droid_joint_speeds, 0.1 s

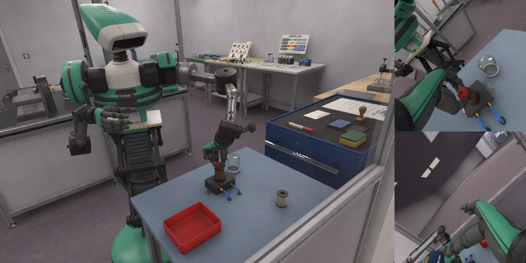R joints 7 10 -20 137 33 -47 73, 420 36 353, 16 99 -4, 98 -15 8, 96, tips 15 -12 123, 21 106 124, 4 106 125, -13 107 122, -28 104 102. L joints 87 52 -99 73 113 -106 -144, 430 330 102, 0 -1 -100, 97 25 0, 22, tips 16 -28 123, 23 -67 125, 6 -65 124, -10 -40 64, -21 -39 58. Torso joints 329. Base. Camera 1204 127 611, -90 15 -41, 20 98 -7

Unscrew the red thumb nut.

[0.01, -0.01, -0.01, -0.01, -0.01, 0.00, 0.00, 0.00, 0.000, 0.000, 0.000, 0.000, 0.000, 0.000, 0.000, 0.000, 0.000, 0.000, 0.000, 0.000, 0.000, 0.000, 0.000, -0.03, 0.05, 0.06, -0.07, 0.14, 0.06, 0.24, 0.93, 0.000, 0.000, 0.000, 0.000, 0.000, 0.000, 0.000, 0.000, 0.000, 0.000, 0.001, -0.018, 0.000, 0.000, 0.000, 0.000, 0.000, 0.000, 0.00]
